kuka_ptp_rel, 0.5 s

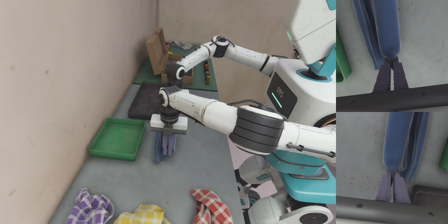R joints 103 21 -107 79 104 -81 -36, 527 -104 49, 0 0 -100, 100 1 0, 7. L joints 109 18 -118 79 -67 74 -36, 526 100 49, 0 0 -100, -100 -1 0, 7. Torso joints 269. Base. Camera 484 626 624, 7 -81 -58, -99 -12 4

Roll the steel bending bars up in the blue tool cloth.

R: PTP_REL {A1 4.81, A2 2.69, A3 0.73, A4 6.57, A5 2.63, A6 -2.18, A7 3.48}
R: GRIP(5.7)
L: PTP_REL {A1 4.81, A2 2.52, A3 1.62, A4 6.30, A5 1.57, A6 2.46, A7 3.40}
L: GRIP(5.7)
SET_torso({t1 -2.0})
